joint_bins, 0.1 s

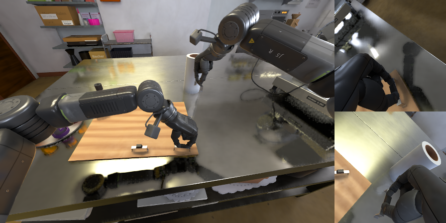R joints 119 32 -85 78 -97 77 -147, 633 -134 195, 0 1 -100, 97 26 0, 5, tips 15 33 123, 15 61 125, 7 45 63, -10 43 55, -22 42 51. L joints 104 24 -86 104 104 -59 -14, 417 -58 50, -1 0 -100, 5 100 0, 5, tips 15 -32 124, 15 -60 125, 6 -44 71, -10 -40 63, -21 -39 56. Torso joints 176. Base. Head 0 30. Camera 173 -1 415, 76 0 -65, 0 -100 0

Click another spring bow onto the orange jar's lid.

128 128 128 128 128 128 128 0 128 128 128 128 128 128 128 128 128 128 128 128 128 128 128 133 133 130 131 129 126 133 0 128 128 128 129 128 127 128 128 128 128 128 128 128 128 128 127 128 128 128 128 128
